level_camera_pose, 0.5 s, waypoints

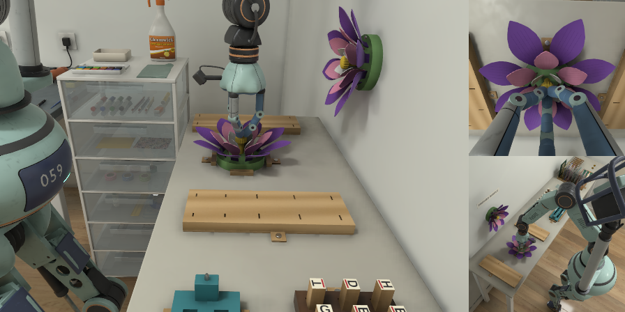R 23 287 717, 1 100 0, 48 0 88, 0, tips 0 -6 148, 8 5 148, -7 4 148. Base. Camera 365, 1 44 90, 100 -3 0
R506572429501600500548500588000t500500500i500500500m500500500 B500500500

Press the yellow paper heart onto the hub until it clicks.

R506575429500600500548500588005t500516490i481488487m520488486
